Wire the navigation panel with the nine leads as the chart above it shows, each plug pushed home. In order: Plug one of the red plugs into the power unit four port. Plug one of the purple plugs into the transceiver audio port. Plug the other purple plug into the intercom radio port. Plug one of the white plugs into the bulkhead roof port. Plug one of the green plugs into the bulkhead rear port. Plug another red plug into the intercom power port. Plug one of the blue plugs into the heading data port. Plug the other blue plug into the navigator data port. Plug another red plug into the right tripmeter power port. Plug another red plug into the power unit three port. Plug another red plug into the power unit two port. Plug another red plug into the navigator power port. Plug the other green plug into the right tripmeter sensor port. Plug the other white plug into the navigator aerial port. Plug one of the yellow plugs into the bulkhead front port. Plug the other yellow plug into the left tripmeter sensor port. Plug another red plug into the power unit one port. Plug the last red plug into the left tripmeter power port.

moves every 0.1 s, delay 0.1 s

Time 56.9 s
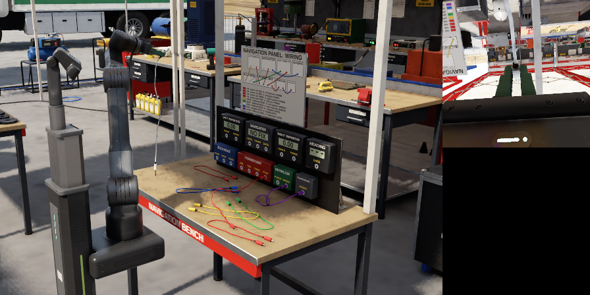C516 R429573894576534556441500580012e395583776

R485537468496500505500
R482545459496500506500
R482549452495500507500
R488553450494500508500
R497556451494500508500
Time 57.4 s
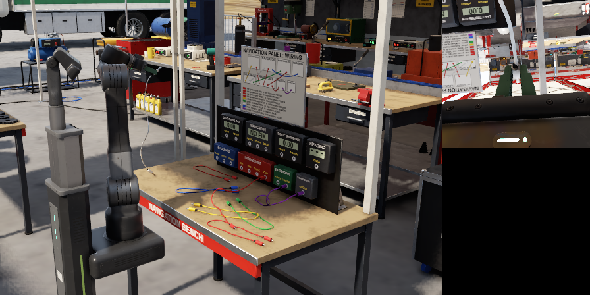C516 R420594875572543554440500580012e398578756

R513557456494501508500
R529555463494501508500
R542554475494500508500
R549552486494500508500
R551551501494500508500
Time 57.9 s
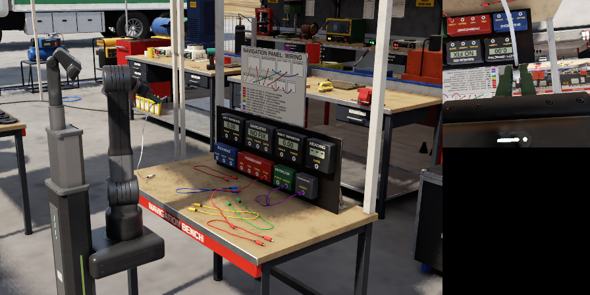C516 R430624855565558549440500580012e404577737

R550551515494500508500
R546552528494500507500
R542552535495500507500
R539552538495500507500
R538553538495500506500
